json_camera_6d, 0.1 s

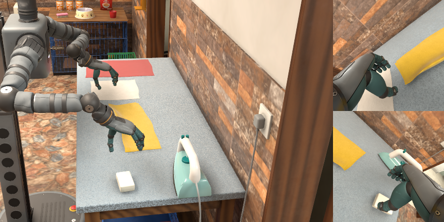R -145 124 1465, 2 88 48, 96 -15 25, 81, tips 15 -1 124, 21 94 125, 4 95 125, -13 95 122, -27 95 107. L -276 -122 1946, 15 85 51, -95 27 -17, 57, tips 15 -11 124, 21 -82 126, 4 -82 125, -13 -83 122, -27 -85 109. Camera 1684, 4 -89 -46
{"right": {"position": [-0.145, 0.124, 1.465], "rotation": [-0.291, -0.452, 0.843, 0.957, -0.152, 0.249], "gripper": 0.081, "thumb": [0.015, -0.001, 0.124], "index": [0.021, 0.094, 0.125], "middle": [0.004, 0.095, 0.125], "ring": [-0.013, 0.095, 0.122], "little": [-0.027, 0.095, 0.107]}, "left": {"position": [-0.276, -0.122, 1.946], "rotation": [0.288, 0.454, -0.843, -0.945, 0.275, -0.175], "gripper": 0.057, "thumb": [0.015, -0.011, 0.124], "index": [0.021, -0.082, 0.126], "middle": [0.004, -0.082, 0.125], "ring": [-0.013, -0.083, 0.122], "little": [-0.027, -0.085, 0.109]}}

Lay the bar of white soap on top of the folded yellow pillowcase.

{"right": {"position": [-0.140, 0.153, 1.427], "rotation": [-0.291, -0.447, 0.846, 0.956, -0.113, 0.269], "gripper": 0.081, "thumb": [0.015, -0.001, 0.124], "index": [0.021, 0.094, 0.125], "middle": [0.004, 0.095, 0.125], "ring": [-0.013, 0.095, 0.122], "little": [-0.027, 0.096, 0.107]}, "left": {"position": [-0.277, -0.121, 1.946], "rotation": [0.288, 0.455, -0.843, -0.945, 0.275, -0.175], "gripper": 0.056, "thumb": [0.015, -0.011, 0.124], "index": [0.021, -0.083, 0.126], "middle": [0.004, -0.083, 0.126], "ring": [-0.013, -0.083, 0.122], "little": [-0.028, -0.085, 0.110]}}
